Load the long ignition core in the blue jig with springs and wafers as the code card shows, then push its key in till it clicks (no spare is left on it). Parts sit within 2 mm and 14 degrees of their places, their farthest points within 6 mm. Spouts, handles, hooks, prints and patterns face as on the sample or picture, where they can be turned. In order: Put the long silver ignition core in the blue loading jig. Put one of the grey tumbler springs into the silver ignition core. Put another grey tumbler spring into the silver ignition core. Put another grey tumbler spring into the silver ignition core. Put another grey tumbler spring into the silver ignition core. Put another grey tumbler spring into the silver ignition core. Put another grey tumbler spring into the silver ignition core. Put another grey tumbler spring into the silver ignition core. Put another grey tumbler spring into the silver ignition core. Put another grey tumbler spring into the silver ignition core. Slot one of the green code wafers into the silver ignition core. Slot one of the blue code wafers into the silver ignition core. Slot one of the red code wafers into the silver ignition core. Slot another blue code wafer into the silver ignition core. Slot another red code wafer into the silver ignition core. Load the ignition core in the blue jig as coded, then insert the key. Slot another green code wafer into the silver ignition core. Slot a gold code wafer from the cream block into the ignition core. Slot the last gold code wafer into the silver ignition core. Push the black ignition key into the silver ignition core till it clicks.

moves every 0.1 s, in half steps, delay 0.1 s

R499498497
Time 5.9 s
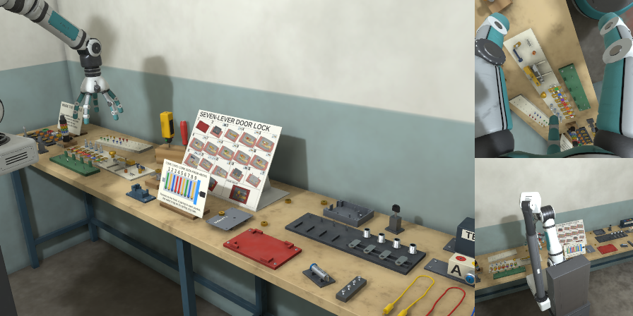C520 R365616699500600500416500555158t500410647i585472647m553573647r447573647l415472647e318499626

B500497500
R502498496 B501489500
B503478500
B505466500
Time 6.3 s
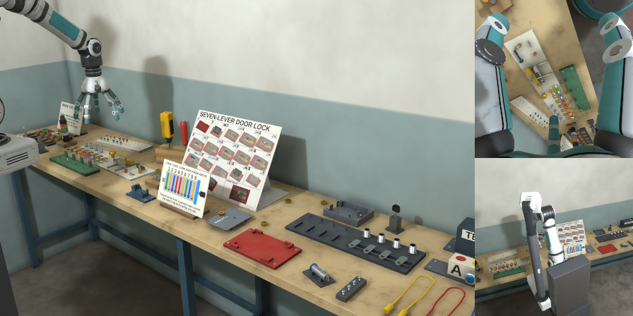C520 R366616697500600500416501555158t500410647i585472647m553573647r447573647l415472647e320499625

B506456500
B507448500
B508442500
B508438500
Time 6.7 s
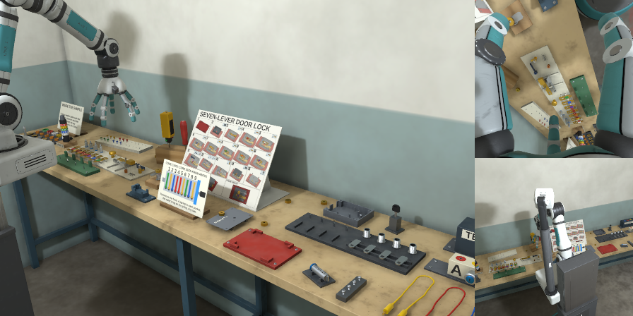C520 R383616690500600500416500555158t500410647i585472647m553573647r447573647l415472647e336499617

B508435500
B509434500
R499498497 B509435500
B508439500
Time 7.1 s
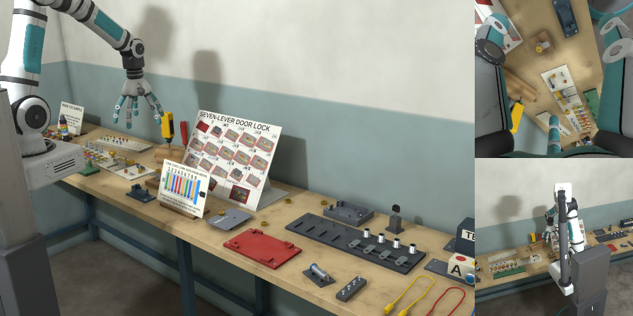C520 R411616676500600500416500555158t500410647i585472647m553573647r447573647l415472647e361499605

B507445500
B506452500
B505460500
B504470500
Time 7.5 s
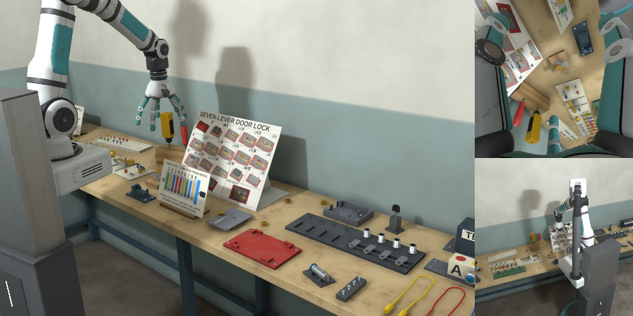C520 R432616666500600500416500555158t500410647i585472647m553573647r447573647l415472647e383499594

B503481500
B501491500
hold
hold
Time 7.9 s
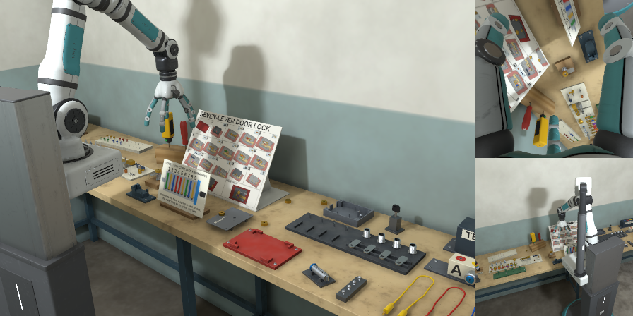C520 R439616663500600500416500555158t500410647i585472647m553573647r447573647l415472647e392499590

hold
hold
hold
hold
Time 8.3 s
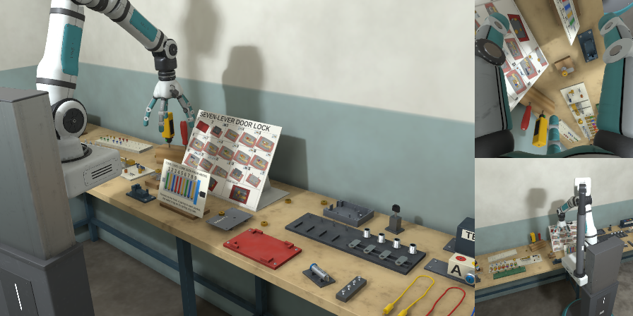C520 R438616663500600500416500555158t500410647i585472647m553573647r447573647l415472647e392499590

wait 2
Ri501500499l499500499
Ri508498496l492498496
Ri516495491l484495491
Ri523492486l477492486
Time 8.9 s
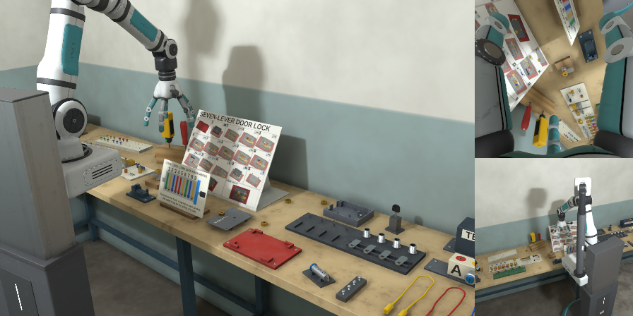C520 R438616663500600500416500555158t500410647i587472646m553573647r447573647l413472646e392499590

Ri517494489l483494489
Ri512496490l488496490
hold
hold
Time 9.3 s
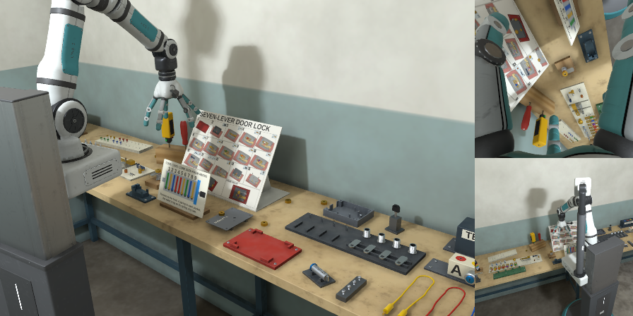C520 R438616663500600500416500555158t500410647i609464632m553573647r447573647l391464632e392499590

hold
R508498486500504500500t500503500m498498500r502498500
R518498473500508500500t500507500m496495500r504495500
R529498456500516500500t500509500m495493500r505493500
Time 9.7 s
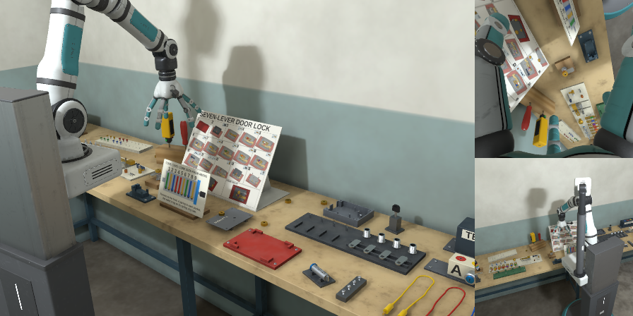C520 R439616662500600500417500556158t500411647i613463629m552572647r448572647l387463629e392499590

R538498444500522500500t500510500m494492500r506492500
R546498437500528500500t500509500m494491500r506491500
R548500431500534500500t500507500m494491500r506491500
R549500429500536500500t500505500m494491500r506491500
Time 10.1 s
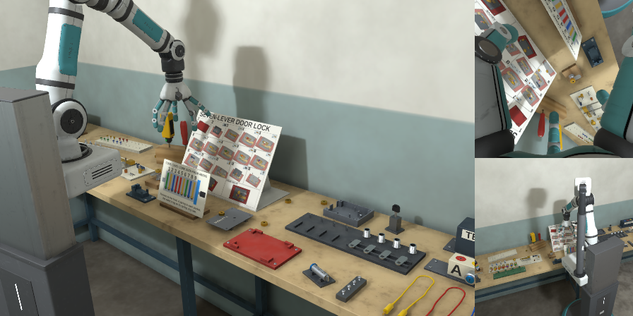C520 R447616651500600500427500568137t500424647i613463629m545562647r455562647l387463629e392498585

R546498430500536500500t500505500m494491500r506491500
R544498436498536499500t500506500m494491500r506491500
R543498438498536499500t500507500m493491500r507491500
R542500440498536499500t500508500m493491500r507491500
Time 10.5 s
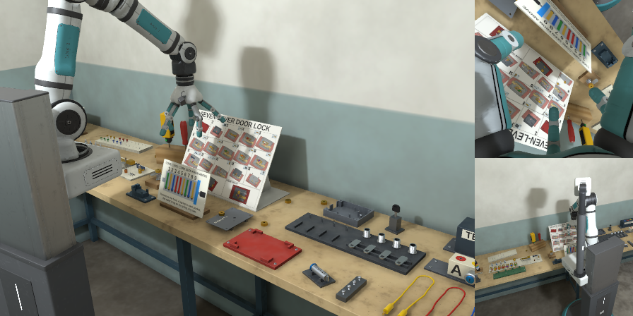C520 R457616637499600500448500585115t500431647i613463629m538551647r462551647l387463629e393497581

R539500442501536498500t500508500m493491500r507491500
R538500444501536498500t500508500m493491500r507491500
R538498444498536499500t500508500m493491497r507491497
R537498446498536499500t500509500m493490493r507491493
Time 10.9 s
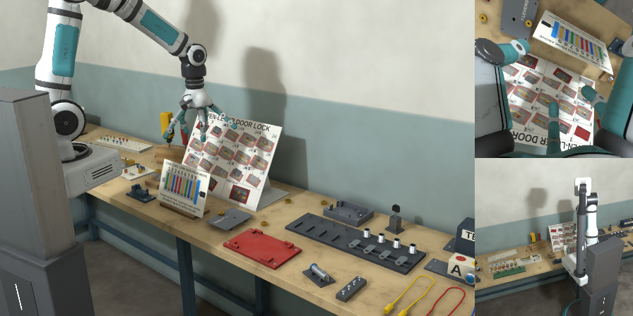C520 R466616625500600501473499596090t500441647i613463629m529540647r471540647l387463629e395497578

R537498448500536500500t500509500m493491490r507491490
R537498448500536500500t500510499m494491489r506491489
R536500450498536499500t500511495m494492492r506492492
R534500449498536499500t500511491m494492496r506492496
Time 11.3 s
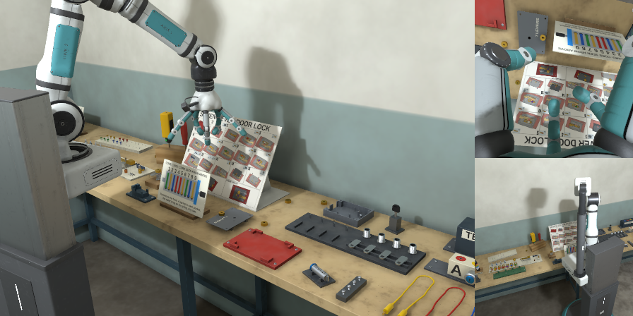C520 R474616613499600500500500600062t500452647i613463629m520528637r480528637l387463629e397497576

R533498451500536500500t500511489m498497499r502497499
R533498451500536500500t500510491m498497500r502497500
R533498451500536500500t500510495m499498500r501498500
R533498451498536499500t500508498
